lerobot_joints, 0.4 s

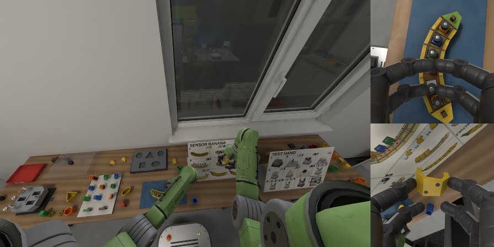R joints 21 -23 69 59 136 143 -121, 431 -283 212, -3 22 -98, -68 -72 -14, 38, tips 18 -27 146, 18 27 147, -18 19 145, -18 -19 145. L joints -43 -13 43 50 113 129 2, 340 76 63, -5 52 -86, 99 10 0, 0, tips 19 8 130, 18 -5 130, -18 -13 131, -18 12 130. Torso joints 836. Base. Camera 112 -9 923, 68 -7 -73, -10 -100 0
{"right_j1.pos": 21.3, "right_j2.pos": -23.5, "right_j3.pos": 69.0, "right_j4.pos": 59.1, "right_j5.pos": 135.7, "right_j6.pos": 142.6, "right_j7.pos": -121.0, "right_grip.pos": 30, "right_thumb_x.pos": 18.4, "right_thumb_y.pos": -26.7, "right_thumb_z.pos": 146.4, "right_index_x.pos": 18.4, "right_index_y.pos": 27.1, "right_index_z.pos": 146.7, "right_middle_x.pos": -18.4, "right_middle_y.pos": 18.9, "right_middle_z.pos": 144.8, "right_ring_x.pos": -18.4, "right_ring_y.pos": -18.8, "right_ring_z.pos": 144.8, "left_j1.pos": -42.7, "left_j2.pos": -13.3, "left_j3.pos": 43.1, "left_j4.pos": 49.6, "left_j5.pos": 112.9, "left_j6.pos": 129.0, "left_j7.pos": 1.8, "left_grip.pos": 0, "left_thumb_x.pos": 18.6, "left_thumb_y.pos": 8.3, "left_thumb_z.pos": 130.1, "left_index_x.pos": 18.4, "left_index_y.pos": -4.7, "left_index_z.pos": 130.4, "left_middle_x.pos": -18.4, "left_middle_y.pos": -13.0, "left_middle_z.pos": 130.6, "left_ring_x.pos": -18.4, "left_ring_y.pos": 12.3, "left_ring_z.pos": 130.2, "t1.pos": 836.1, "forward.pos": 0.0, "left.pos": 0.0, "turn_left.pos": 0.0}

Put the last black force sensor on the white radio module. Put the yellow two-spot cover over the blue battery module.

{"right_j1.pos": 21.3, "right_j2.pos": -23.4, "right_j3.pos": 69.0, "right_j4.pos": 59.0, "right_j5.pos": 135.7, "right_j6.pos": 142.6, "right_j7.pos": -121.0, "right_grip.pos": 18, "right_thumb_x.pos": 18.4, "right_thumb_y.pos": -20.1, "right_thumb_z.pos": 144.7, "right_index_x.pos": 18.4, "right_index_y.pos": 18.0, "right_index_z.pos": 144.7, "right_middle_x.pos": -18.4, "right_middle_y.pos": 18.8, "right_middle_z.pos": 144.8, "right_ring_x.pos": -18.4, "right_ring_y.pos": -18.8, "right_ring_z.pos": 144.8, "left_j1.pos": -42.4, "left_j2.pos": -12.3, "left_j3.pos": 41.5, "left_j4.pos": 49.4, "left_j5.pos": 114.0, "left_j6.pos": 127.6, "left_j7.pos": 3.3, "left_grip.pos": 0, "left_thumb_x.pos": 18.6, "left_thumb_y.pos": 6.8, "left_thumb_z.pos": 129.3, "left_index_x.pos": 18.4, "left_index_y.pos": -2.5, "left_index_z.pos": 129.2, "left_middle_x.pos": -18.4, "left_middle_y.pos": -8.8, "left_middle_z.pos": 128.5, "left_ring_x.pos": -18.4, "left_ring_y.pos": 8.5, "left_ring_z.pos": 128.5, "t1.pos": 836.1, "forward.pos": 0.0, "left.pos": 0.2, "turn_left.pos": 0.0}
